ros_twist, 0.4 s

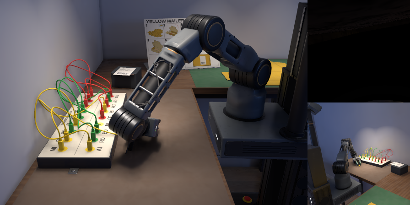R 415 187 23, -28 -85 -45, 95 -32 2, 28. Base. Camera 373 971 442, 4 -92 -40, -100 -4 0

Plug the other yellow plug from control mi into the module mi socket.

twist: {linear: {x: -0.001, y: 0.001, z: -0.003}, angular: {x: 0.00, y: 0.00, z: 0.00}}
gripper: {position: 0.000}
cmd_vel: {linear: {x: 0.000, y: 0.000}, angular: {z: 0.000}}
